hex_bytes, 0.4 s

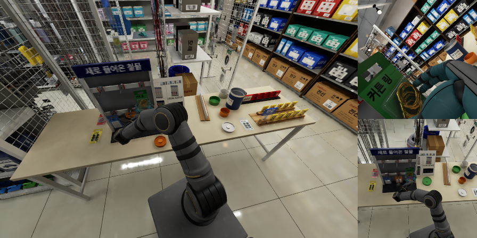R -201 455 545, -24 -7 97, 97 0 24, 55, tips 12 6 105, 18 73 106, 3 73 105. Base. Camera 764, 0 73 68, 100 0 0

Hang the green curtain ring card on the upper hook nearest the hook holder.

7CD82E97883780681F820800800800800800800800800800800800800
